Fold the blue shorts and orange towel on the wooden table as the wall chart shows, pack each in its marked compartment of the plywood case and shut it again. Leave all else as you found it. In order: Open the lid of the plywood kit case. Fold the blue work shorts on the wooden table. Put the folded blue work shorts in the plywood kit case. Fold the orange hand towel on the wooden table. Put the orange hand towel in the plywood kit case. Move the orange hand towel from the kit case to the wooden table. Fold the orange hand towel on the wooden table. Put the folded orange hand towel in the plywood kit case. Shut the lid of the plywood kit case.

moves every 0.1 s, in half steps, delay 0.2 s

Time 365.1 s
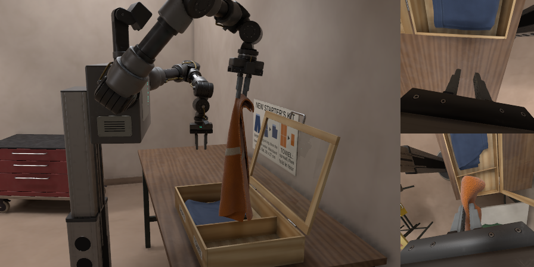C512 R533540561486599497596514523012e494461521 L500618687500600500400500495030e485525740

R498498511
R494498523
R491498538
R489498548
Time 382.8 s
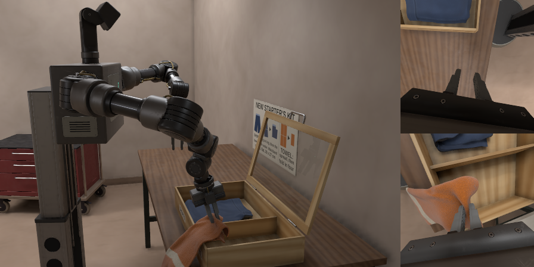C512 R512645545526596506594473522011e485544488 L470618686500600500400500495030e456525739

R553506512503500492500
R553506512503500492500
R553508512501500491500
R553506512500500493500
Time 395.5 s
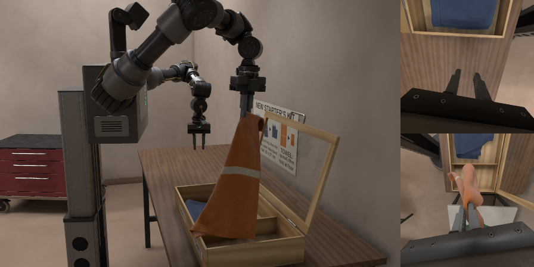C512 R535551544493600496588508546008e494469504 L497618687500600500400500495030e482525740

R478430475492488512500e454444556
R478430475492488512500e457450565
R480432476492488512500e459456569
R483442479493490510500e471470563
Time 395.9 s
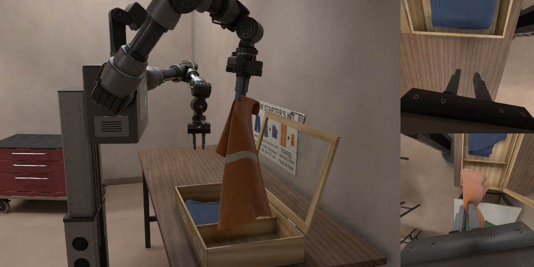C512 R529537539486598490583518552008e484458513 L497618687500600500400500495030e482525740

R489458485494492508500e489486544
R494478491
hold
hold
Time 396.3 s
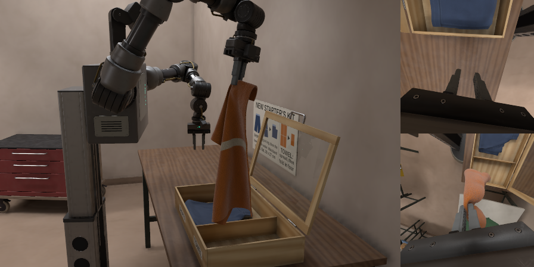C512 R526525535480597485578525557008e479451524 L497618687500600500400500495030e482525740

hold
hold
hold
B500500502
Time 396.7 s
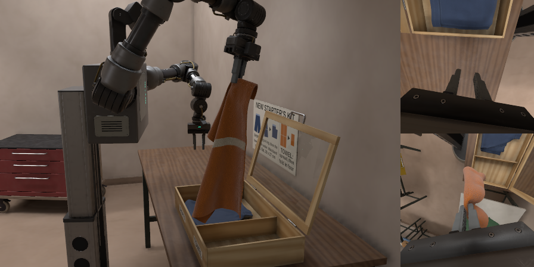C512 R526525535479596484577526557007e479451525 L497618687500600500400500495030e482525740

B500500507
B500500513
B500500519
B499500526
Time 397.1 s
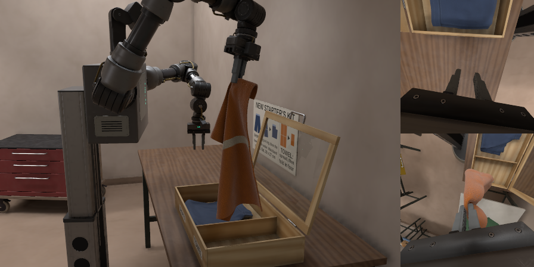C512 R526525535480597484577526558007e479451526 L496618687500600500400500494030e481525741

B499500532
R498498503 L498500503 B499500538
B499500543
B498500549
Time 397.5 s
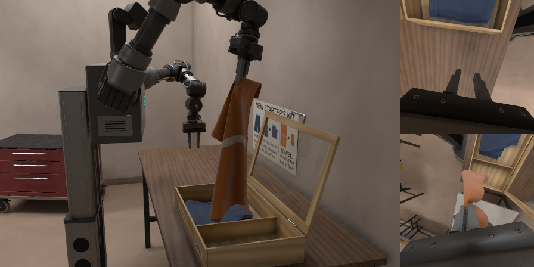C512 R531525544481597482573526564007e484451531 L489618693500600500401500487030e470525745

B498500553
B498500559
R499498502500498500500 L497500501 B499500563
B498500567
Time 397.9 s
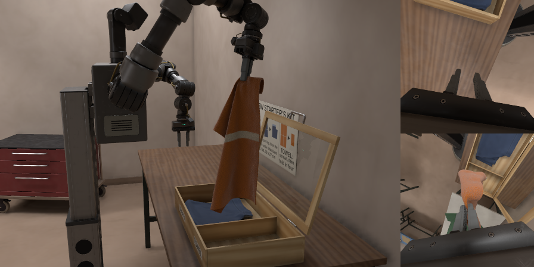C512 R536525562483597480563526573006e492451542 L475618704500600500404500473030e448525752

B498500571
R499500502 B498500575
B498500577
B497500579
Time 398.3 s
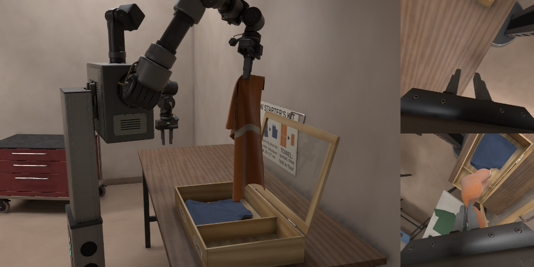C512 R541525588488596477547526584006e501451560 L452618714500600500411500454030e416525757

B497500582
B498500584
B498500586
B497500586
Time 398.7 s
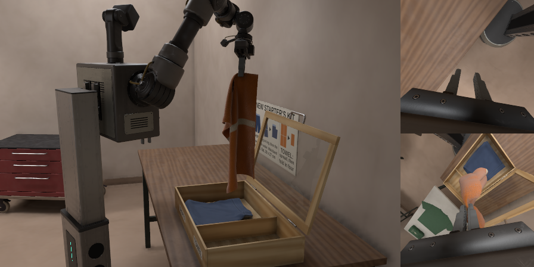C512 R538525623494596474523526594006e507451589 L418618721500600500426500432030e368525751

L498500499 B497500589
B498500587
B498500587
B497500585
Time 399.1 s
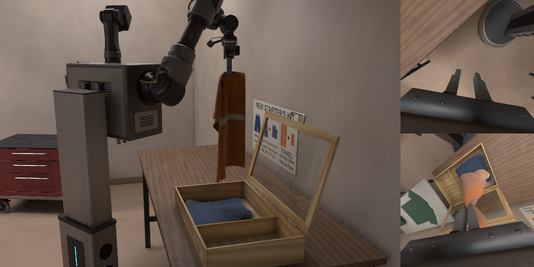C512 R528525651500596474501526596006e507451607 L390618720500600500443500418030e338525740

B497500586
B497500583
B498500580
B498500577
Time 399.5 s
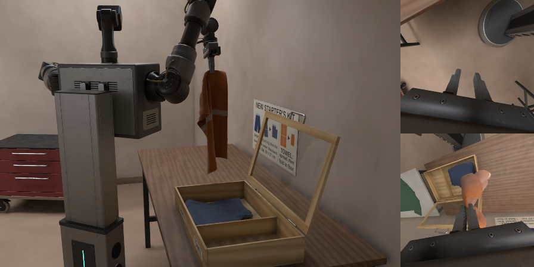C512 R510525679507596475476526594006e500451632 L359618710500600500466500406030e304525717

B498500574
B497500572
B498500566
L501498498 B498500562
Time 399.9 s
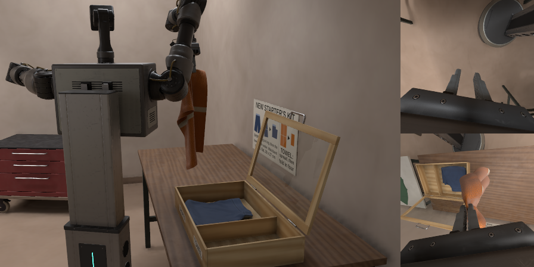C512 R485525702513596477453526584006e486451656 L330618693500600500492500400030e273525682

B498500558
R503500499 B498500554
L502500501 B499500548
B499500542
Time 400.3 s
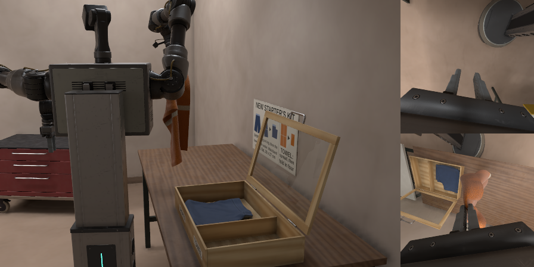C512 R467525712517596480440526576006e477451665 L316618679500600500508500400030e263525663

R503500499 B499500537
B499500532
L502498501 B499500525
B499500519
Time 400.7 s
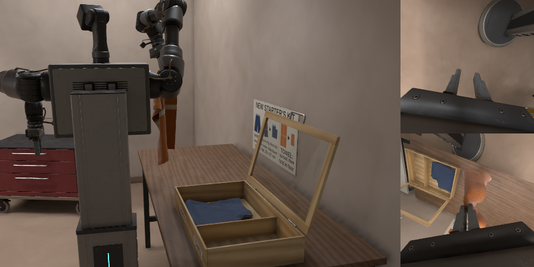C512 R451525719519596482431526567006e468451674 L305618666500600500521500402030e255525643

R503500499 B499500513
hold
R503500499 L502500501 B502500501
B508500500
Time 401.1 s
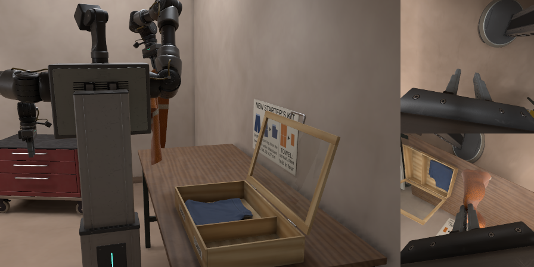C512 R443525721520596483427526563006e463451677 L301618660500600500527500404030e253525634

B515500500
L499502504 B523500499
B530500499
B537500499
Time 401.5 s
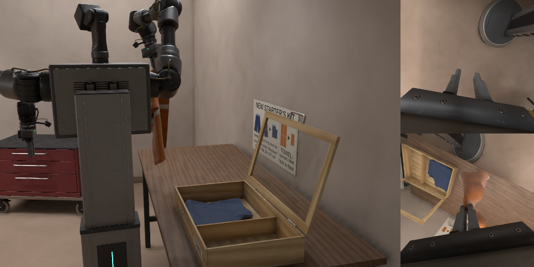C512 R443524723520597484426526563006e462451680 L301618662500600501527501404030e252525636

B544500499
R501500503 B550500499
B555500500
B560500500
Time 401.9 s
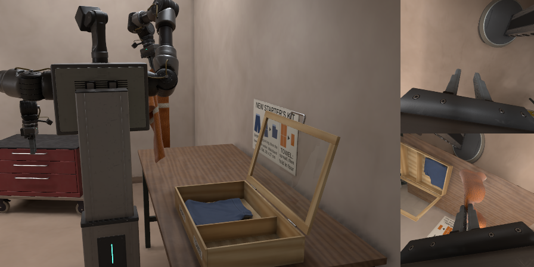C512 R438524741520597484426526563006e457451700 L296618680500600500527500404030e246525657

B565500500
B568500500
B570500501
B571500501
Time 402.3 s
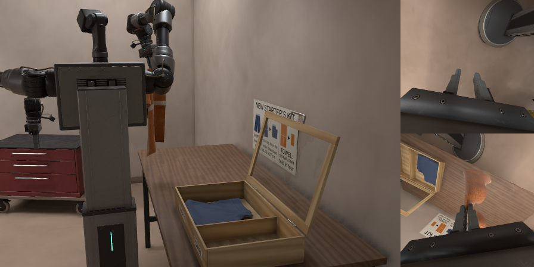C512 R432524763520597484426526563006e452451719 L290618701500600500527500404030e241525676

B573500501
B573500501
B572500501
B571500500
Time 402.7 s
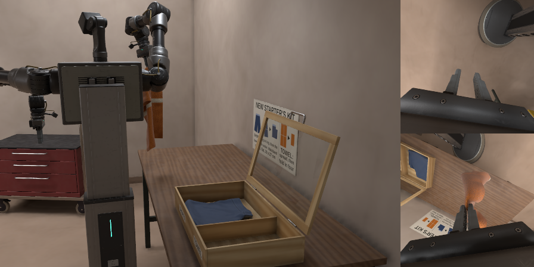C512 R424524793520597484426526562006e444451749 L282618731500600500527500404030e234525705

B567500500
B565500501
B562500501
B557500500
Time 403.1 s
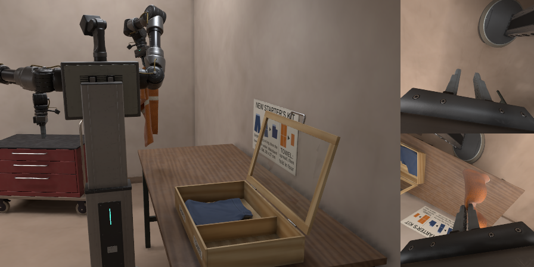C512 R416525823520596483426526562006e436451778 L274618760500600500527500404030e226525733

B551500500
B545500501
B538500501
B531500500
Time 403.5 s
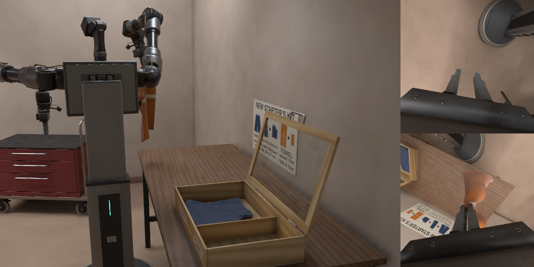C512 R409525846520596483426526562006e430451802 L268618784500600500528500404030e219525757

B524500500
B516500500
B509500500
B503500499
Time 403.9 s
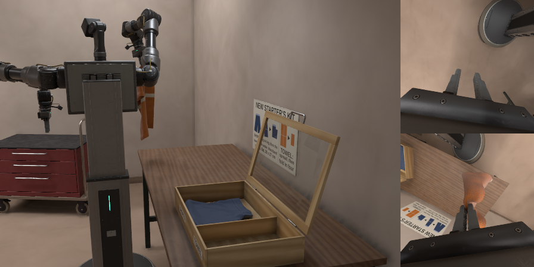C512 R406525860521596483426526562006e426451815 L264618797500600500528500404030e216525770

B501500495
B500500488
B500500480
B500500474
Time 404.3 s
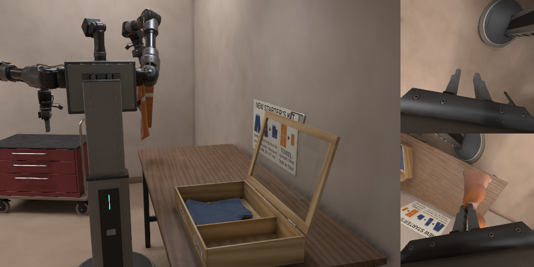C512 R406525861520596483427526563006e426451817 L264618800500600500527500404030e215525774

R505502503 B501500467
R504500501 L503500502 B502500461
B502500454
R503498499500502500500 B501500449
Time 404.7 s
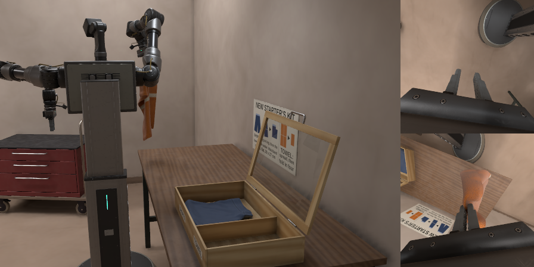C512 R417525858519596482432526569006e434451811 L270618809500600500518500402030e220525790

B501500444
R502500497 B502500440
B503500434
L502498501 B503500429
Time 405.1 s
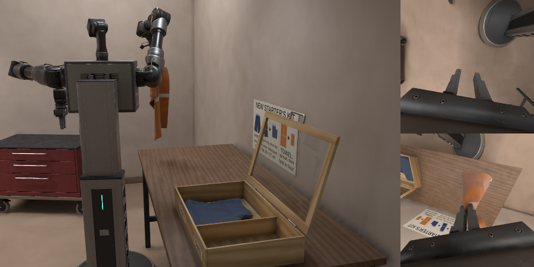C512 R433524851516596479442526577006e443451804 L281618822500600500505500400030e228525807

B502500426
B502500423
B503500419
B503500418
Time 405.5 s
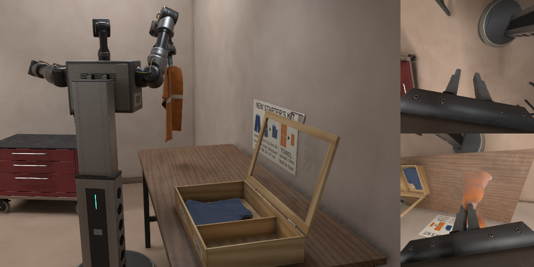C512 R456525836512596476459526588006e456451788 L301618840500600500485500401030e246525836

B503500416
R501500498 B503500414
L501500498 B503500414
L501500498 B503500414
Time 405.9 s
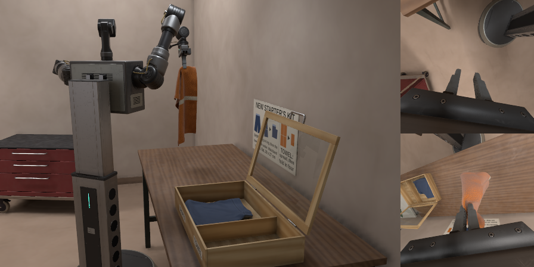C512 R480525810505596474485526595006e468451760 L333618855500600500458500409030e283525870

R499498497 B503500415
B503500415
B502500416
B502500418
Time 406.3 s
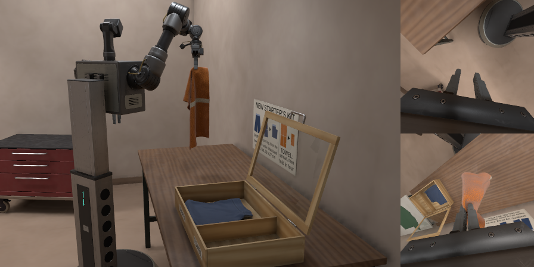C512 R495525784499596474507526596006e471451742 L361618861500600500439500421030e311525885

B503500421
B503500424
B503500427
B502500431
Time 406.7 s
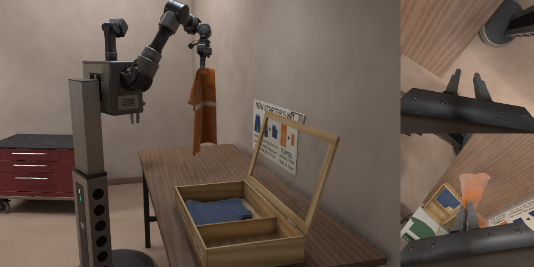C512 R502525753492597475530526592006e469451718 L391618861500600500422500438030e349525896

B502500435
B502500440
R497498501 B502500445
L497500501 B502500451
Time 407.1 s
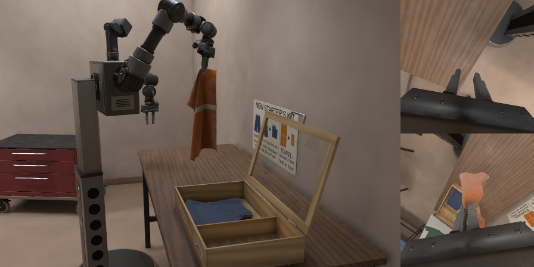C512 R504525726487596477548526584006e464451698 L417618854500600500411500455030e382525897

B502500457
R501500503 B502500464
L499500502 B501500469
B501500476
